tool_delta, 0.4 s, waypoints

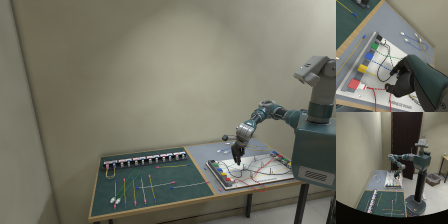R 379 628 1054, 8 98 -19, -6 19 98, 13, tips 15 27 125, 15 67 126, 6 43 74, -10 40 66, -21 39 59. Base. Camera 745, -1 29 96, 100 2 0

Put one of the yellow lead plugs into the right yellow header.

R442647465511510536499t500500500i500500500m500500500r500500500l500500500 B500500500
